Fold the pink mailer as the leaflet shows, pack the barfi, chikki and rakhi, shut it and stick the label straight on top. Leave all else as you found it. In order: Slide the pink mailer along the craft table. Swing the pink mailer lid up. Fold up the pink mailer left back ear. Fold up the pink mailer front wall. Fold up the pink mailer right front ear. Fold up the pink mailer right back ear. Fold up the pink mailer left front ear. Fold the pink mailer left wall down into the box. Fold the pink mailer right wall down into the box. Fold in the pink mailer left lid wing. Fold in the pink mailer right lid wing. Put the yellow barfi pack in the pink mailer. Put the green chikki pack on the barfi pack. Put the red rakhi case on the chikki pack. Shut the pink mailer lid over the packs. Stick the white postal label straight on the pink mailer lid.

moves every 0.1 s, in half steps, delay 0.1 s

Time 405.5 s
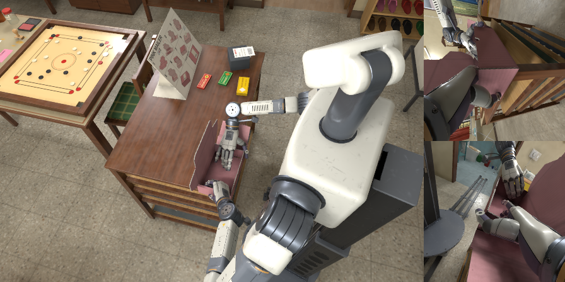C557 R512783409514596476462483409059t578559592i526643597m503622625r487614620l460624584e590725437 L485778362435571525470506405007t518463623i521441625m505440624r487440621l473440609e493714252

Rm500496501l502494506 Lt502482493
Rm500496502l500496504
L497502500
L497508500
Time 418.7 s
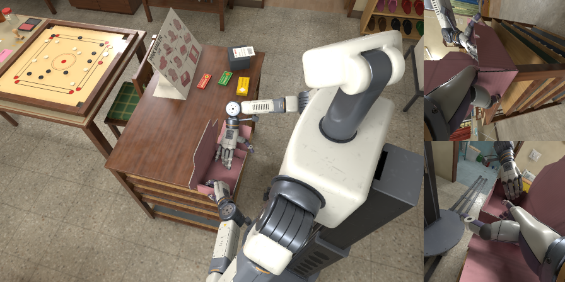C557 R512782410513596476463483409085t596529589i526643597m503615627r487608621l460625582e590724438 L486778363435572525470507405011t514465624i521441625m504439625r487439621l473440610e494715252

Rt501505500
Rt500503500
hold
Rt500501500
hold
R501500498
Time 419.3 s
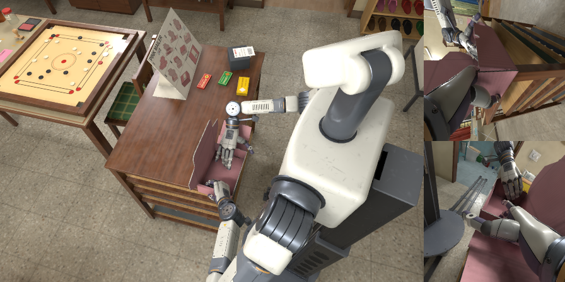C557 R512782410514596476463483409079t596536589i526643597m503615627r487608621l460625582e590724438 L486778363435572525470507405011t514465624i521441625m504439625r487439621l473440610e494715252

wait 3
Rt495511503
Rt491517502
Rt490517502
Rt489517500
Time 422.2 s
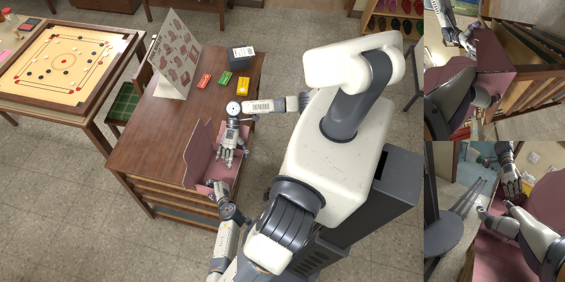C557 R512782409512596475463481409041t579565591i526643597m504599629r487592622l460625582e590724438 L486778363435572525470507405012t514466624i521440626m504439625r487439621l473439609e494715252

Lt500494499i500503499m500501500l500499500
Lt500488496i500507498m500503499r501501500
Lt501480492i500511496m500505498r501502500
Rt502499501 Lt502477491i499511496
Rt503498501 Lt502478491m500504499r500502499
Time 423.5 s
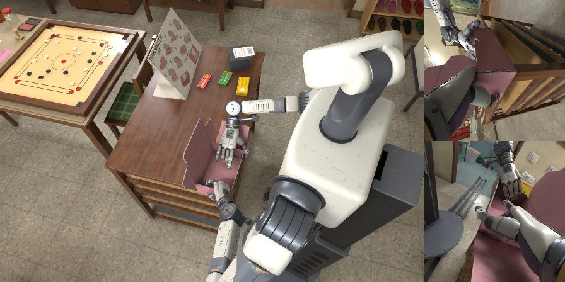C557 R512781409513596475463481409041t581564591i526643597m504597629r487591622l460625582e590724438 L486778363435572524471506404005t513463624i521444625m504442624r488441621l473438609e494715252

Rt498501499 L499520502
Rt498502499 L499522502
Rt497502499 L497524500t505479491r500502499
L497524500t506479492
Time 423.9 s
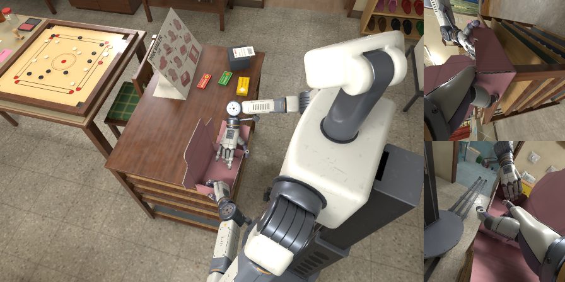C557 R513781409512596475463481409040t579565590i526643597m504596629r487591622l460625582e590724438 L486779363436573524471507404004t511463623i521445625m504442624r488441621l473438609e494715253

L497524500
hold
L497524500
Lr500501500
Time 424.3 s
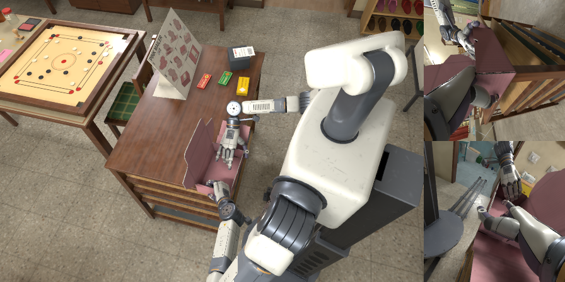C557 R513781409512596475463481409040t578565590i526643597m504596629r487591622l460625582e590724438 L486779363436573524472507404004t510463623i521445625m504443624r488442621l473438609e494715253

hold
hold
L496526499
L496530499r500502499
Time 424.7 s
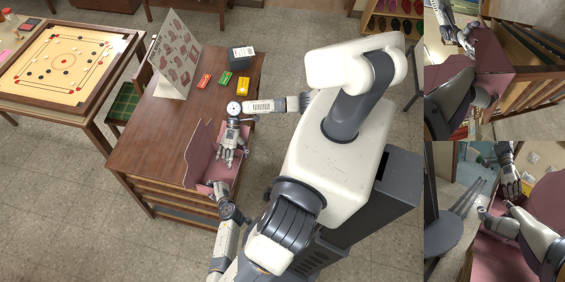C557 R513781409512596475463481409040t578565590i526643597m504596629r487591622l460625582e590724438 L486779363437574524472507404004t510463623i521445625m504443624r487441621l473438609e494715253

L496532499
hold
L494532501
L494532501
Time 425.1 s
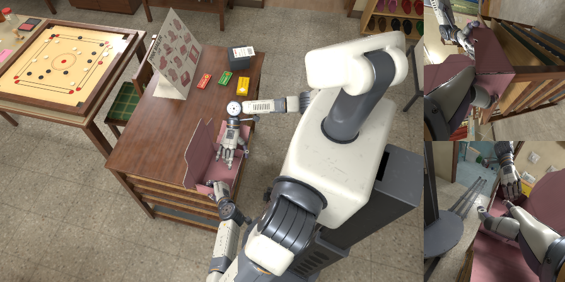C557 R513781409512596476463482409040t578565590i526643597m504596629r487591622l460625582e590724438 L486779363437574524472507404004t509463623i521445624m504443624r487442621l473438609e494715253

hold
hold
L494532501
hold
L494532501
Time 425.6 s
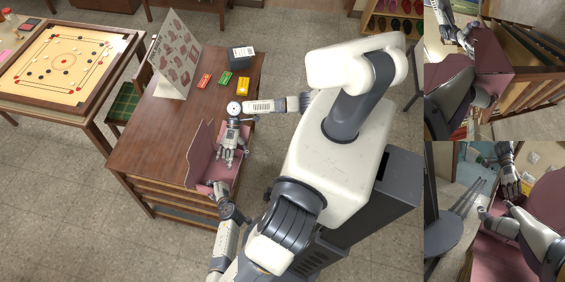C557 R513781409512596476463482409040t578565590i526643597m504596629r487591622l460625582e590724438 L486780363437574524472507404004t508463623i521445624m504443624r487442621l473438609e494715253

hold
hold
hold
R504496501
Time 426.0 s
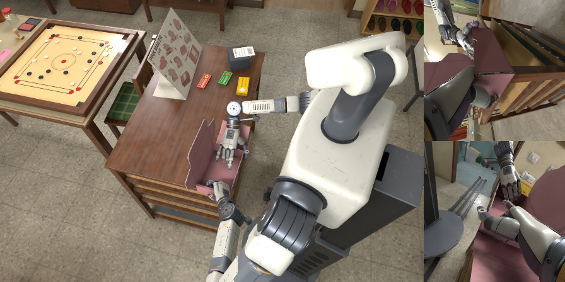C557 R513781409512596476463482409040t578565590i526643597m504596629r487591622l460625582e590724438 L486780363437574524472507404004t508463623i521445624m504443624r487442621l473438609e494715253

R508482499
R510464498t503499501m500495500
R506450499m500496500
R501440506
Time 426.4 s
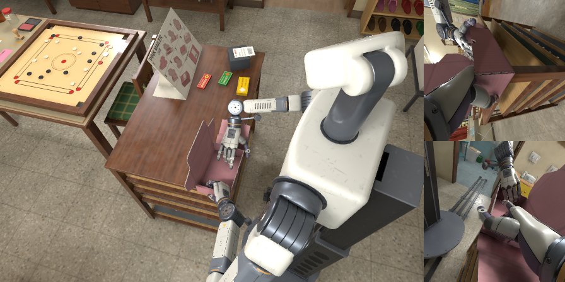C557 R515776408513596476463483409038t579565590i526643597m504592629r487591622l460625582e594723440 L486780363437574525471508405005t508464623i521445624m504443624r487442621l473438609e494715253

R496458507
R496482507
hold
hold
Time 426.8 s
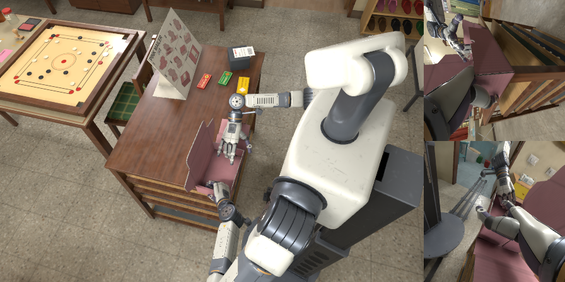C557 R515769409513596477463483409038t580564591i526643597m504590629r487591622l460625582e594722441 L486780363437573526471508405005t509464623i521445624m504443624r487442620l473438609e495715252

L497502503500500500500
hold
hold
hold
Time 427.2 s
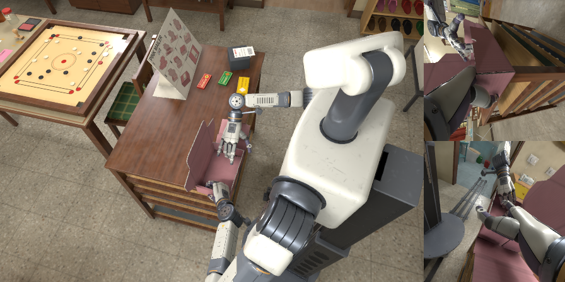C557 R515769409514596476463483409038t580564591i526643597m504590629r487591622l460625582e594722441 L486780362439575525471508405004t509463623i521444625m504443624r487442621l473438609e494714252

hold
R500456503 L499504504496500505500
R500414510500502500500 L499504504491500505500
R499402536500506503500 L499504504488500505500
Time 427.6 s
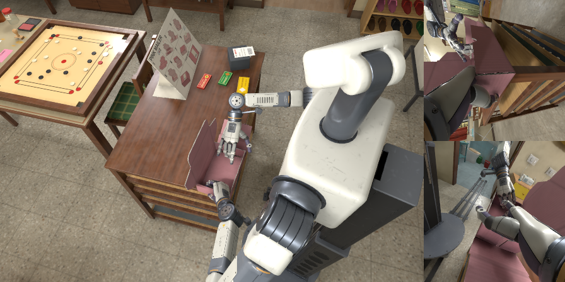C557 R515764410513596476463483409038t580564591i526643597m504590629r487591622l460625582e595720444 L486780363437574524471506405004t510462623i521444625m504442624r487441621l473438609e493715253

R502424561501510506500 L499506507488500505500
R503454588501512508500 L495506519486500507500
R505476602500514510500 L489506532484500507500
R504490609500516510500 L481506549488498505500
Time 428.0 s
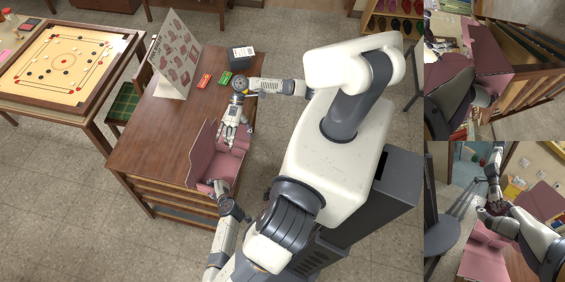C557 R515750422507597476457482411037t580564591i526643597m504590629r487591622l460625582e599714450 L486780365435574518470497405005t510462623i521444625m504442624r487441621l473438609e490716259

R503492611501518508500 L476506561
R503490611501518508500 L474506567499496502500
R504490609502516510500 L472506565t505480492i499510496
R504490609502516510500 L472504565500496500500
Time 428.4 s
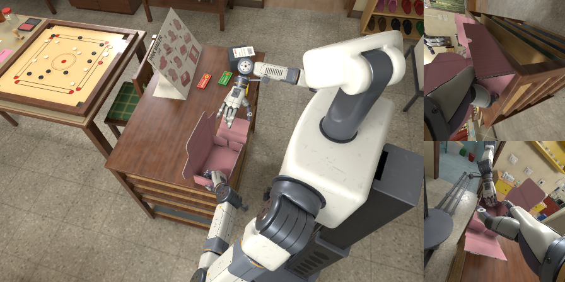C557 R515748442499597476449479416037t580564591i526643597m504590629r487591622l460625582e602710453 L482779374433573514472493404005t510463623i521444625m504442624r487442621l473438609e488719268

R504490609502516510500 L474504564e485508563
R504490609501516511500 L479504555
R504490609501518511500 L483504540
R504490609501518508500 L491504521
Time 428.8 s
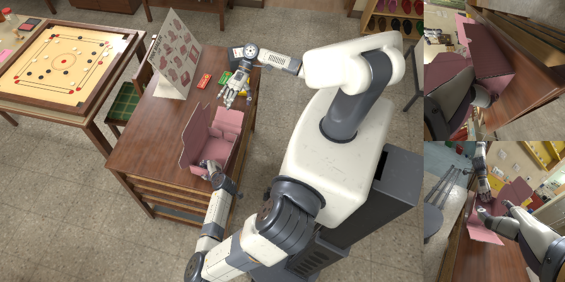C557 R516745463489597477442475422037t580564591i526643597m504590629r487591622l460625582e602707457 L477780386433573513473493404005t510462623i521444625m504442624r487442621l473438609e486721279

R503490601501516508500
R501494565
R500498526502504501500
hold
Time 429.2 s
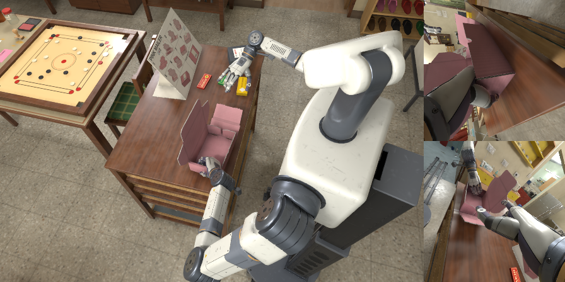C557 R516743482481596479436472429037t580564591i526643597m504590629r487591622l460625582e599703460 L476780389433573514473493404005t510462623i521443625m504442624r487442621l473438609e485721281

hold
hold
Rt500498502i500499502
Rt497481514i499491510m500502499r500501500l500500499
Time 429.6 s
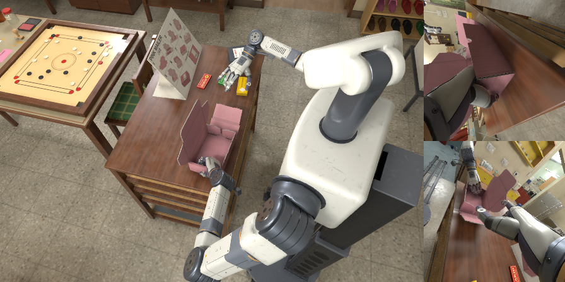C557 R516743482482596479435472429038t580564591i526643597m504590629r487591622l460625582e599703460 L476780389433573514473493404005t510462623i521443625m504442624r487442621l473438609e485721281

Rt478454529i497480518m500508498r500505500l502497504
Rt450441531i496472521m500513497r500510500l506490511 Lt504481493m501503499
Rt438443518i496473517m500514497r501510500l508488513
Rt458463504r501508500l509487512
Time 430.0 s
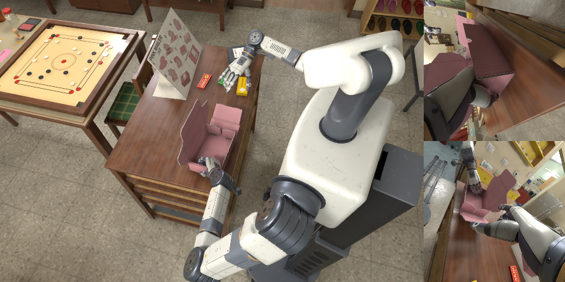C557 R516743483482596479435472429081t550514623i523620617m504599627r487599622l464618592e599703460 L476780389433573514473493404005t510462623i521443625m504442624r487442621l473438609e485721281

Ri499490505r500507500
Rt493493498l504495504
Rl502496503
L500502500
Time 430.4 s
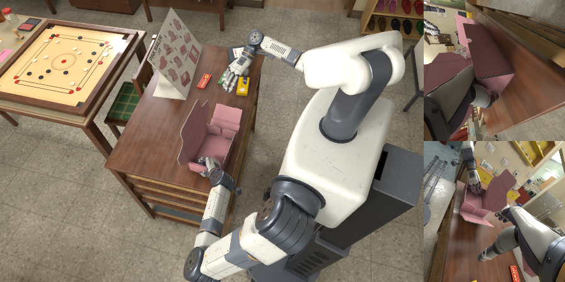C557 R516743483482596479435472429096t518488623i521606624m504606625r487607622l471607600e599703460 L476780389433573514473493404005t510462623i521443625m505442624r487442621l473438609e485721281

R499500502e502504501 Le497506503
Rt499500500e503512503 Le494512501
Re505518504 Le492518501
R500498500e506522505 Le490524500
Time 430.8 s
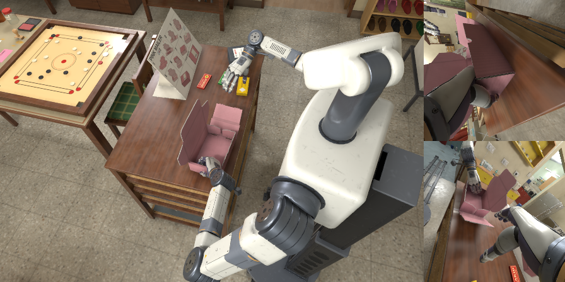C557 R516743483482596479435472429096t516488623i521606624m504606625r487607622l471605602e599704460 L476780389433573513473493404005t510462623i521443625m505442624r487442621l473438609e485722281

Re506526508 Le487528500
Re506528508 Le486530499
Re504530508 Le484532500
Re504530508 Le486532501
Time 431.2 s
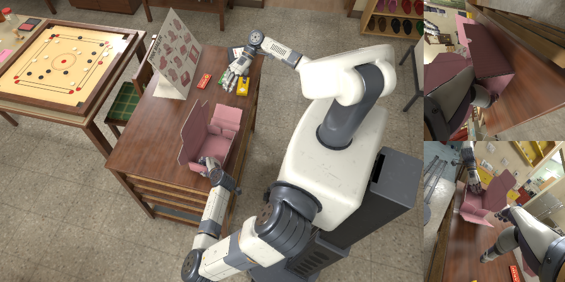C557 R516743483482596480435473429096t515488623i521606624m504606625r487607622l471605602e600709461 L476780389433573514473493404005t509462623i521443625m505442624r487442621l473438609e482727281

Re502528507 Le487530503
Re502524507 Le489526501
R499502502e501520506 Le490522502
Re500516503 L498504499e493518502
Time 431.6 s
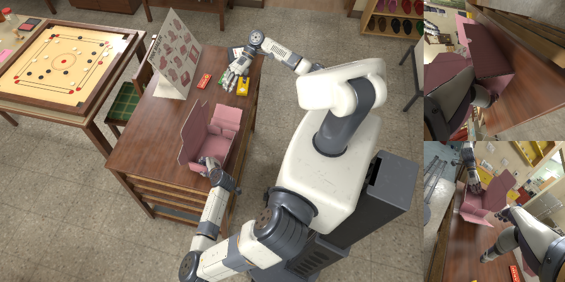C557 R516743483482596480435472429096t515488623i521606624m504606625r487607622l471605602e600716463 L476780389433573514473493404005t509462623i521443625m505442624r487442621l473438609e479734281

Le496512502
hold
hold
hold
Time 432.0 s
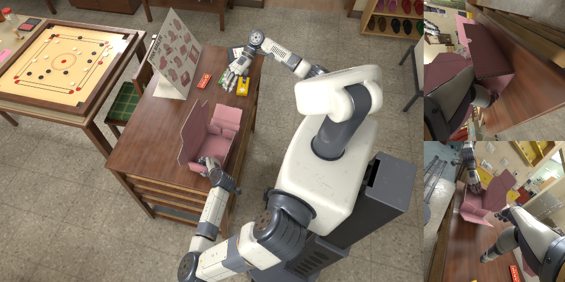C557 R516743483482596479435472429096t515488623i521606624m504606625r487607622l471605602e600717464 L476780389433573513473493404005t510462623i521443625m505442624r487442621l473438609e479735281

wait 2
R503502500 L499504502 B500500501
R507502501500502500500 L502504504 B500499504
R513500503 L503504505497502500500 B500498506
R517500504500504500500 L506504508497504500500 B501498509
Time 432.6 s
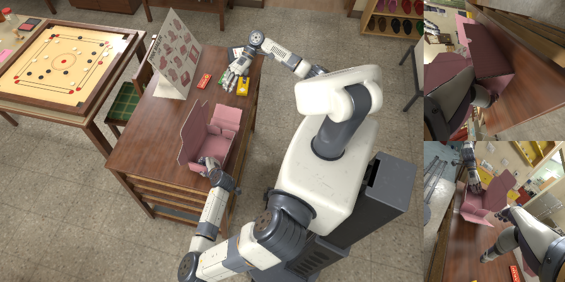C557 R516743482482596479435473429096t515488623i521606624m504606625r487607622l471605602e601717464 L476780389433573513474493404005t509462623i521443625m505442624r487442621l473438609e479735281

R522500505500504500500 L507504511t503481492m500504498r501502500 B501498511
R525504505500506500500 L507504514500504500500 B500497513
R531500507500506500500 L510504513500506500500 B501497515
R536500506500508500500 L513504516500508500500 B501496517
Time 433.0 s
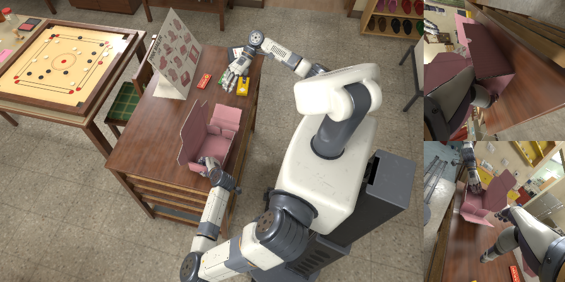C557 R516743483482596480435472429096t515488623i521606624m504606625r487607622l471605602e602716466 L476780389433573513474493404005t509462623i521443625m505442624r488442621l473438609e481736280

R535502508500508500500 L510504519498508499500 B500496518
R541502507500508500500 L512504520498508499500 B501495520
R544500510500508500500 L514504521500510500500 B501495521
R545500508500510500500 L514504521499510502500 B501495523
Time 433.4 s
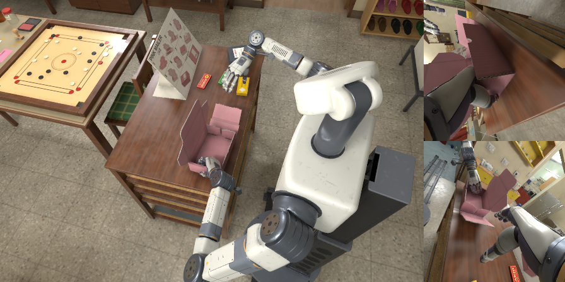C557 R516743482481596480436472429096t515488623i521606624m504606625r487607622l471605602e604715468 L476780389433573513474493404005t509462623i521444625m505442624r488442621l473438609e485736280

R546500510500510500500 L515504523499510502500 B501495523
R545500508500510500500 L514504524498510499500 B501495524
R546502510500510500500 L514502524498510499500 B500495524
R546502510500510500500 L514504524498510499500 B500494524
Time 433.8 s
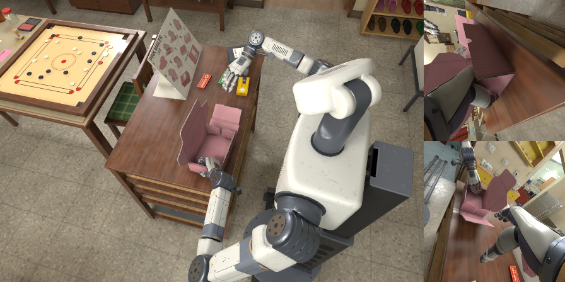C557 R516743483481596480436472429096t515488623i521606624m504606625r487607622l471605602e604714469 L476780389433573513474493404005t509462623i521444625m505442624r488442621l473438609e487736279

R549502509500510500500 L515504523500510500500 B501494524
R546500510498510499500 L514504524500510500500 B501494523
R544502510498510499500 L512504523499510502500 B500495523
R542500509500508500500 L511504522499510502500 B500495522
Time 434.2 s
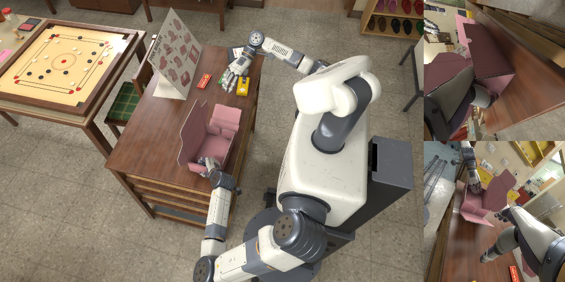C557 R516743483481596479436472429096t515488623i521606624m504606625r487607622l471605602e604716469 L476780389433573513474493404005t509462623i521444625m505442624r488442621l473438609e492735278

R541500507500508500500e534502484 L510504519498510499500 B500496521
R535500508500508500500 L510504519498508499500 B500496519
R531502507500508500500 L509504518500508500500t503481493i500509496m500503499r500503499 B500496517
R528502507500506500500 L507504516500506500500 B500496515
